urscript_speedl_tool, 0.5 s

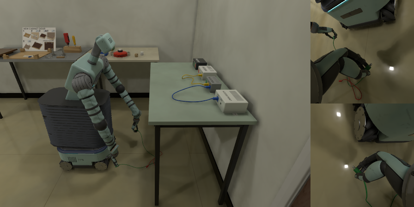R -330 1230 1064, 38 84 -39, -48 54 69, 8, tips 12 29 104, 20 50 106, 5 48 105. L -189 1138 1434, 29 92 25, 53 -38 76, 7, tips 13 -26 105, 20 -47 105, 5 -46 105. Base. Camera 1343, 0 50 87, 100 0 0

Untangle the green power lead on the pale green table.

speedl(in_tool([0.000, 0.000, 0.000, 0.00, 0.00, 0.00]), a=5) # right
rq_move(255) # right
set_thumb([0.000, 0.000, 0.000]) # right
set_index([0.000, 0.000, 0.000]) # right
set_middle([0.000, 0.000, 0.000]) # right
speedl(in_tool([-0.019, -0.007, 0.000, 0.00, 0.00, 0.00]), a=5) # left
rq_move(255) # left
set_thumb([0.000, 0.000, 0.000]) # left
set_index([0.000, 0.000, 0.000]) # left
set_middle([0.000, 0.000, 0.000]) # left
set_base([-0.010, 0.017, 0.000])
